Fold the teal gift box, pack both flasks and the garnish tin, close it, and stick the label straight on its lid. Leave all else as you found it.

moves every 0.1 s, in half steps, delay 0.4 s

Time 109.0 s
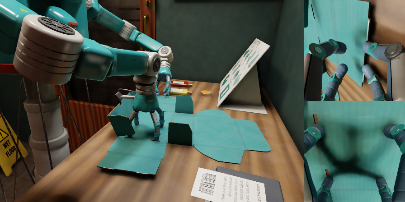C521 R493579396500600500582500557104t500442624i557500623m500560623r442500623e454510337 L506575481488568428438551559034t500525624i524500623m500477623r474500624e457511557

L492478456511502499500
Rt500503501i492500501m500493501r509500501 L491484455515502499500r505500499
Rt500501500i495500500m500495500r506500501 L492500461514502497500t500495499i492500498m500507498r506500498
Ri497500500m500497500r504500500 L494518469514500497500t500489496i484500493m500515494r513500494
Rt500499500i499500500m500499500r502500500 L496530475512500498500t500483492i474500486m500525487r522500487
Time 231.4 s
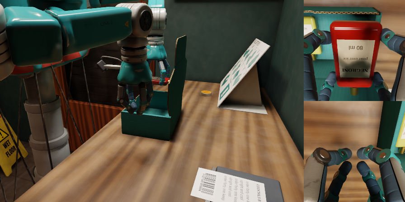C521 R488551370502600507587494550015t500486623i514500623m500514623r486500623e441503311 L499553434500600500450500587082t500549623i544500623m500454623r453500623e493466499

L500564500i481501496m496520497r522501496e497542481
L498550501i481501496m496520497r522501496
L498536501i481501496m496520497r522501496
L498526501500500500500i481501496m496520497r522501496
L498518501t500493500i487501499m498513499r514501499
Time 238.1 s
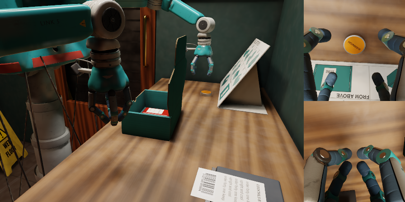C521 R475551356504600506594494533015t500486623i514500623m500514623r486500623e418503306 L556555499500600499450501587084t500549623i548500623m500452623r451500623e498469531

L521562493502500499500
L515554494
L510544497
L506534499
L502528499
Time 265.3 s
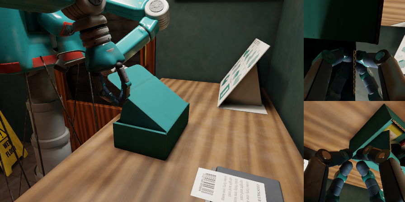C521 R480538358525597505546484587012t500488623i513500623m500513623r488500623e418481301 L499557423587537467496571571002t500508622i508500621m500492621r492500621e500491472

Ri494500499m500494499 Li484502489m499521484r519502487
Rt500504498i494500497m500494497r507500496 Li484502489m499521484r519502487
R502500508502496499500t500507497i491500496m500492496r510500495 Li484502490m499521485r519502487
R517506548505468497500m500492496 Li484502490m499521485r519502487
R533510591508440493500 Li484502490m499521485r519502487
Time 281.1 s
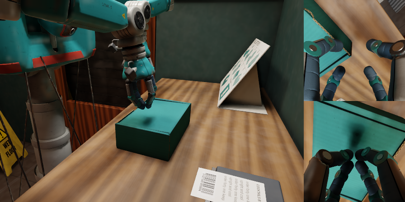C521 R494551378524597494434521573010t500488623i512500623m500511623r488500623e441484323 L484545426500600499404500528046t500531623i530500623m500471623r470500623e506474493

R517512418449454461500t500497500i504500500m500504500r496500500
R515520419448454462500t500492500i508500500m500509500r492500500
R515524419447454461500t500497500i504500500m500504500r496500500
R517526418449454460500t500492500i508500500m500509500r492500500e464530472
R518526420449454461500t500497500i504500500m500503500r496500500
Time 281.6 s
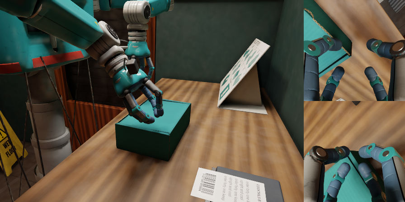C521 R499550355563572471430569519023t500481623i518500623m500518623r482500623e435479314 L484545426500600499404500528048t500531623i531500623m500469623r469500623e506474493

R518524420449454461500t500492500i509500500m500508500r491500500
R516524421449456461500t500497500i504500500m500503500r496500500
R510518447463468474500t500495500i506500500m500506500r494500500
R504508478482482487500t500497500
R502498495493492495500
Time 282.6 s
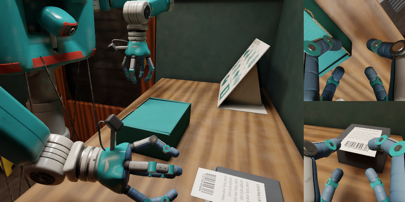C521 R507560321600509498493570429053t500467623i534500623m500533623r466500623e421493305 L484545426500600499404500528048t500531623i531500623m500469623r469500623e506474493

hold
R500494500
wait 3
R509504500t500501500i499500500m500499500r501500500
R521510497502502499500t500505499i493500499m500493499r506500499
R526512497t500503500i497500500m500497500r503500500
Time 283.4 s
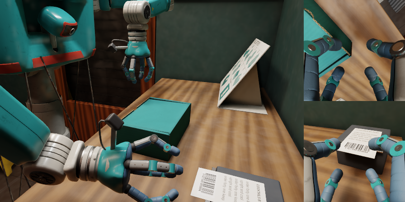C521 R508560321600509498493570429054t500466623i534500623m500534623r466500623e421493305 L484545426500600499404500528048t500531623i531500623m500469623r469500623e506474493

R525512500t500505500i495500500m500496500r504500500
R524508498t500504501i496500501m500496501r503500501
R524504498t500504500i496500500m500492500r508500500
R523500501t500505500i495500500m500495500r504500500
R522500502t500505500i494500500m500495500r505500500
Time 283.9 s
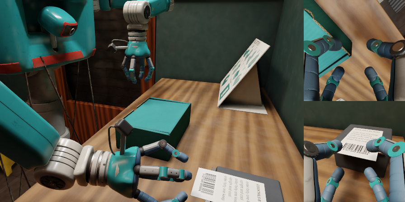C521 R512562320600508498492571430047t500470623i530500623m500530623r469500622e423496307 L484545426500600499404500528048t500531623i531500623m500469623r469500623e506474493

R513498500t500505500m500496500r505500500
Rt500501500i498500500m500498500r502500500
Rt500505498i493500497m500492497r507500497
Rt500503500i496500500m500497500r503500500
Rt500504500i496500500m500496500r504500500
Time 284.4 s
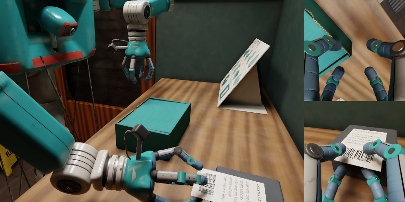C521 R519564320600508498492571430034t500476623i524500623m500524623r475500623e426499311 L484545426500600499404500528048t500531623i531500623m500469623r469500623e506474493

R498496501t500503501i498500501m500498501
Rt500504501i496500501m500496501r503500501
Rt500505500i495500500m500496500r504500500
Rt500505500i495500500m500495500r504500500
Rt500506500i494500500m500495500r505500500
Rt500505500i495500500m500495500r505500500
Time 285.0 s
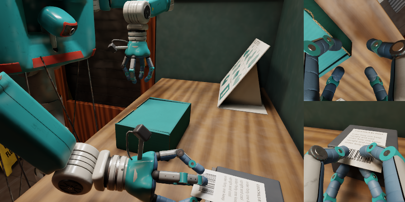C521 R519564320600509498492571430023t500482623i518500623m500518623r481500623e426499311 L484545426500600500404500528048t500531623i531500623m500469623r469500623e506474493

Rt500504500i495500500m500495500
Rr505500500
Rt500503499i495500498m500496498r504500499
Rt500507497i491500495m500491495r509500496
Rt500509495i488500493m500488493r511500494
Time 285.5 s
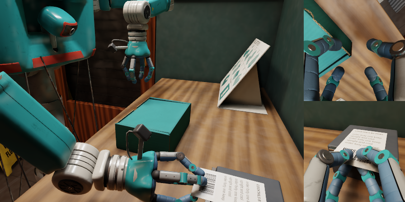C521 R519564320600508498492571430009t500490623i511500624m500512623r487500623e426499311 L484545426500600499404500528048t500531623i531500623m500469623r469500623e506474493

Rt500511494i485500491m500485492r513500492
Rt500510494i485500491m500486492
hold
hold
hold
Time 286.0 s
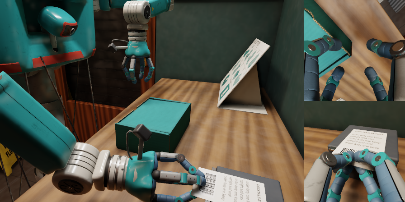C521 R519564320600508498492571430001t500493623i507500622m500508622r492500622e426499311 L484545426500600499404500528048t500531623i531500623m500469623r469500623e506474493

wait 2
R496496502
R488492504e501488497
R479484507
R472480511
R471474509
R472464511t500510494
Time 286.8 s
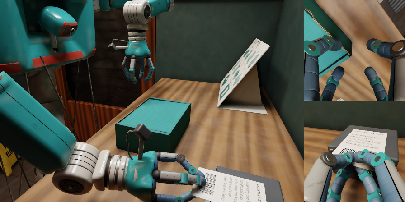C521 R519563320600508497492571430000t500493622i507500622m500507622r493500621e426499311 L484545426500600500404500528048t500531623i531500623m500469623r469500623e506474493

R470454512r510500494
R466446514
R466444514
R472452511
R480466509
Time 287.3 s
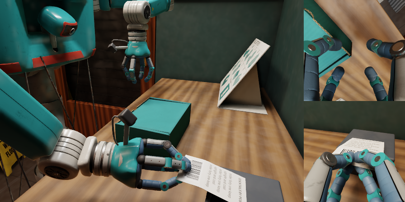C521 R512557323600509497492571430000t500494622i506500622m500507622r493500621e424493307 L484545426500600500404500528048t500531623i531500623m500469623r469500623e506474493

R488480504
hold
hold
Ri485500491r509500495
hold
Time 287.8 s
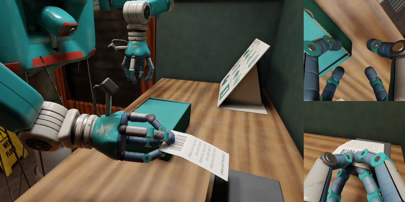C521 R505546326600509497492571430000t500494622i506500622m500507622r493500621e418482301 L484545426500600500404500528048t500531623i531500623m500469623r469500623e506474493

hold
R498498501i485500490
R498500501
hold
hold
hold
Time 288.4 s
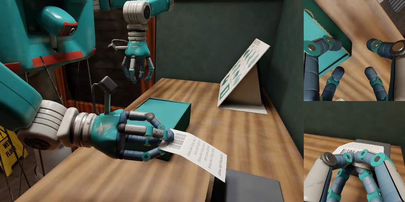C521 R505546326600508497492571430000t500494622i506500622m500507622r493500621e418483301 L484545426500600499404500528048t500531623i531500623m500469623r469500623e506474493

R490496540e517498511 L527492470502522499500
R483494578 L554488436502544499500
R479494591498502501500 L565486424500552500500
R478494589i484500490 L564486424500554500500
R479494591 L562484425499554498500
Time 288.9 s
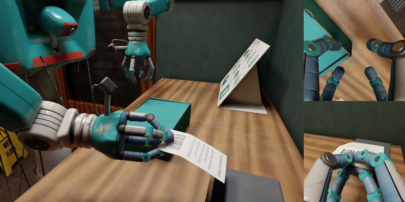C521 R505546326600508497492571430000t500494622i506500622m500507622r493500621e418483301 L484545425500600500405500530048t500531623i531500623m500469623r469500623e506474493

R479496591 L562486425499554498500
R479494591502502499500i484500489r508500495e538528541 L564486424499552498500
R479494591 L563486427499550498500
R481496590 L549488444499540498500
R480502588r508500496 L533492464499528498500
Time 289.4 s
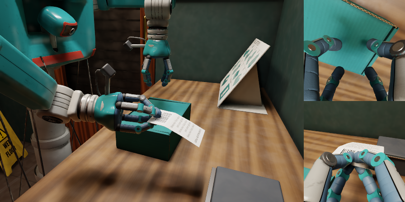C521 R499545353600509496491570429000t500494622i506500622m500507622r493500621e427488309 L503542402500600501434499575048t500531623i531500623m500469623r469500623e503475474

R479506591 L516494484499514498500
R479508591
R482512580500502500500 L500496500
R483516566501502502500
R489518547502500504500
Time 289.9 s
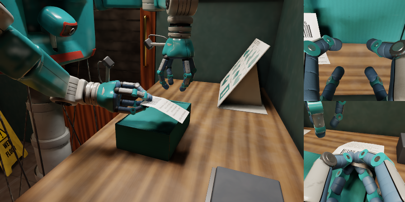C521 R494546378600509496491571430000t500494622i506500622m500507622r492500622e437498322 L515540389500600501460499592048t500531623i531500623m500469623r469500623e497476459

R493518529501500506500 L498498501
R496518514502500508500
R497518504505500509500
R496516502506500511500
R494512501504500512500e501496497
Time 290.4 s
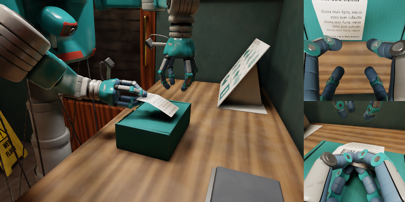C521 R491550393599510495489571431000t500494622i506500622m500507622r492500622e440507333 L515540389500600500460500592048t500531623i531500623m500469623r469500623e497476459

R494510501504500512500i483500489
R496510502505500513500
R495508503507500512500
R495506503506500511500i483500488
R496504500504500507500
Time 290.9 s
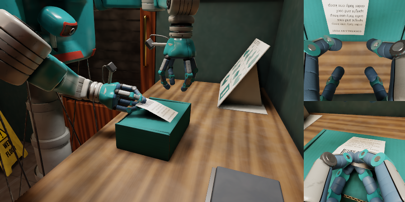C521 R490555394598520495482572433000t500494622i506500622m500507622r492500622e439509334 L515540389501600500460500592048t500531623i531500623m500469623r469500623e497476459

hold
Rm500488492
hold
R496502500500500500500 L496502500
L477528495
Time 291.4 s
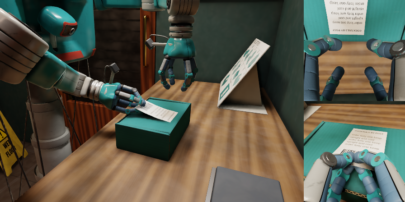C521 R489557394596529496475573436000t500494622i506500622m500507622r492500622e439508333 L515540389501600500460500592048t500531623i531500623m500469623r469500623e497476459

L459558491
Rr507500496 L457574492e492536493
L468574495e490536490
L482560496e490532490
L495542498
L500530500
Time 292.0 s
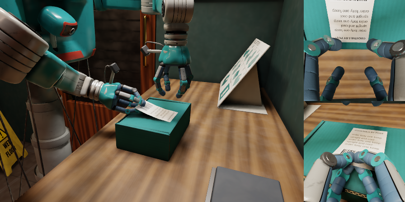C521 R489557394595530496475573436000t500494622i506500622m500507622r492500622e439508333 L511547388500600500460500592048t500531623i531500623m500469623r469500623e496480458

Rt500507495i486500491m500491494r506500497 L498526501
Rt500503499i495500497m500496498r502500499 L499524503t500501501
Rt500499500i500500499m500500499r499500500
R497500499501500497500t500498499i501500499m500501499r497500500 L499522503t500499500i498500500m500504499r503500499
Rt500498499i502500499m500502499r496500500 Lt500495499i493500499m500509498r509500498
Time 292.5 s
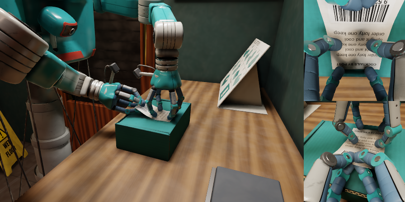C521 R489558394595530496474573436001t500493622i506500622m500507623r493500621e439508332 L506561387500600500460500592048t500531622i531500622m500469623r469500623e494487456

R497502499t500497499i503500499m500502498r495500500 Lt500494499i491500498m500510498r510500498
Rt500491500i510500500m500508498r491500501
R496504497t500490500i511500501m500509498 Lm500503500r504500500
Ri508500501m500510497 Lt500499501i500500501m500498501r499500501
Rt500497500i504500501m500509497r496500501 Lt500500501i503500501m500496501r496500501
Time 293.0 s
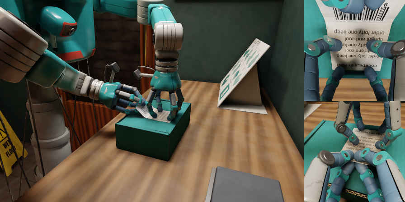C521 R489557394595530496474573436008t500490623i509500622m500511624r491500621e439508332 L506561387500600500460500592045t500530622i530500622m500471622r471500622e494488456

Rt500499500i502500501m500513499r496500501 Lt500501501i505500502m500495502r495500502
R497508495m500517502 Lt500502501m500494502r494500502
R496506493m500519503 Li505500501m500494502
R493506492i501500500m500519504 Lm500493502r493500502
R490504494m500518504 Lt500503502i506500502
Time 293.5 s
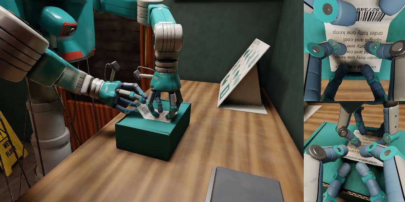C521 R490556395595530496475573436019t500479623i519500623m500512619r482500622e440507333 L506562387501600501460500592036t500527621i523500621m500478620r478500620e494488456

R481504494m500516504
R473504496m500513503
R468502495 Lm500494502r494500502
R465498490m500509502 L500512500
R463490479m500508502 L498496501
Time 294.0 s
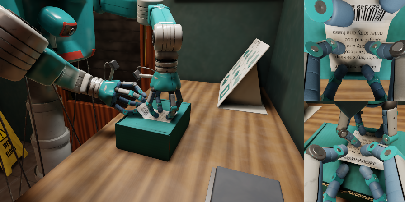C521 R489555395595530496475573436029t500479623i521500623m500521621r479500623e440507332 L506562387501600500460500592038t500528621i525500621m500477620r476500620e494488456

R465480464t500497500i503500500m500508502r497500500 L495480503r495500502
R469470451m500499500 L481472508
R472468440t500495500i506500500m500496499r494500500 L462474514t500501500i502500500m500497501r498500501
R478470430t500494500i506500500m500496498r494500500 L445488521t500501500i502500500m500498501
R485470422e466442434 L440504523
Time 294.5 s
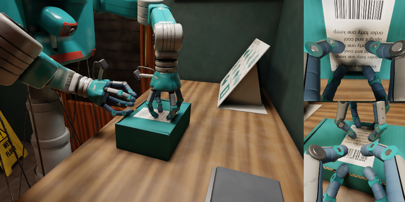C521 R481555392595530496475573436038t500479623i521500623m500530624r479500623e438508330 L506561387500600501460500592042t500529623i528500622m500473621r473500621e494488456

R487472418t500492500i508500500m500504499r491500500 L453516519r499500500
R488472423i507500500m500505500r493500500 L473520510
R489482451 L488522504
R496492484 L495522503
L497516504
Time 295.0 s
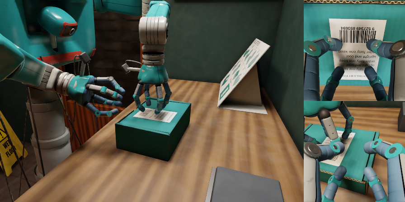C521 R474547375595530497475573436043t500472623i527500623m500529623r473500623e430497314 L496558391501600500460500592049t500531623i531500623m500469623r469500623e498485462

L497516504
hold
Lr500500501
Lt500501500
Lr500500502
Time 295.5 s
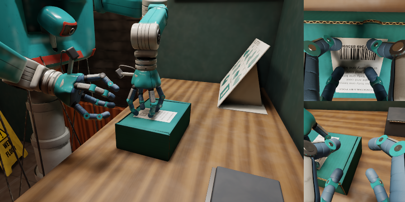C521 R472543365596529496475573436054t500466623i534500623m500534623r466500623e424489306 L493562392502600499460501592049t500531623i531500623m500469623r469500622e498487462

hold
Lr499500502
R502500499
Lr499500502
Lm500499501
R502498499 Li500500501m500499502
Lr499500503
hold
L497500504e500496496
L497474504m500498501
L499450512t500502500i503500499m500496500r495500501
L503438523m500498499r497500499
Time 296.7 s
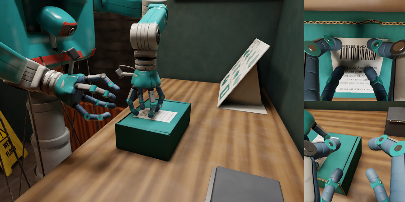C521 R473544365596529496475573436054t500466623i534500623m500534623r466500623e424489306 L493562392502600499460502592049t500532623i531500623m500469623r469500623e498487462

L507446542t500507500i507500499m500494499r493500498
L511456558m500495499
L512462569t500507500i507500500m500494499r494500499
L512464573t500507500i508500500m500492499r493500499e519470574
L512466573t500507500i507500500m500493500r493500500e515468574
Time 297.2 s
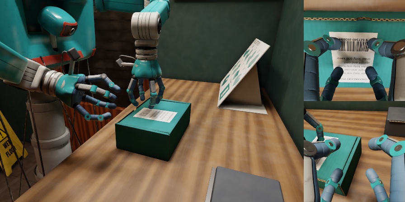C521 R473544364595529496475573436054t500466623i534500623m500534623r466500623e424489306 L493553395501600500460500592053t500533623i533500623m500466624r466500625e500481465

L512466573t500509500i510500500m500490500r491500500
L510474556i507500500r493500500
L504486528
hold
hold
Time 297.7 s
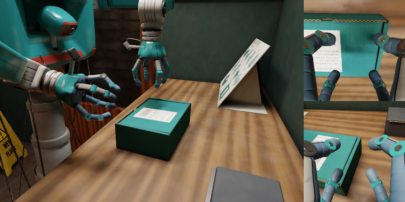C521 R473544364596529496475573437054t500466623i534500623m500534623r466500623e424489306 L497542415500600500460500592074t500544623i543500623m500457623r457500623e506472488

hold
hold
hold
hold
hold
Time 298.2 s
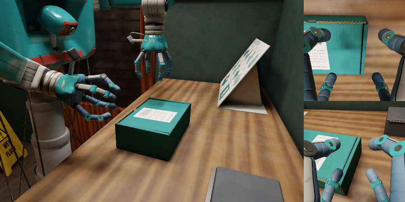C521 R473544364595530496475573437054t500466623i534500623m500534623r466500623e424489306 L498540420500600500460500592085t500549623i549500623m500451623r451500623e506471491

hold
hold
hold
hold
hold
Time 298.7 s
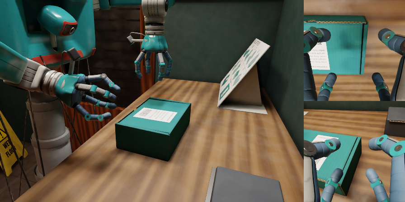C521 R473544364595529496475573436054t500466623i534500623m500534623r466500623e424489306 L498540420500600500460500592085t500549623i549500623m500451623r451500623e506471491

hold
hold
hold
hold
hold
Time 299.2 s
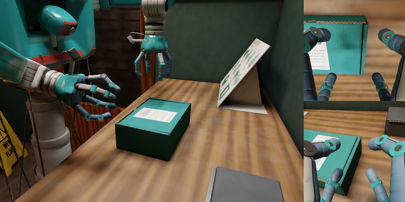C521 R473544364595529496475573436054t500466623i534500623m500534623r466500623e424489306 L498540420500600500460500592085t500549623i549500623m500451623r451500623e506471491

done
